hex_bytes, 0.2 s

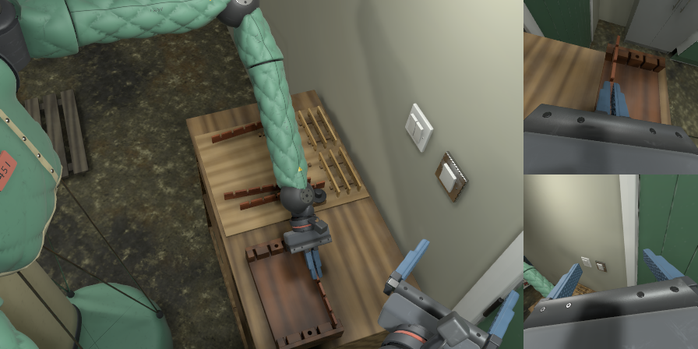R 262 594 263, 63 12 76, 77 -7 -63, 110. L 143 1186 530, 24 63 -74, -95 0 -31, 4. Camera 1285, 0 81 58, 100 0 0

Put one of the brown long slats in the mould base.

8008008008008008000007D680580E800800800FFF
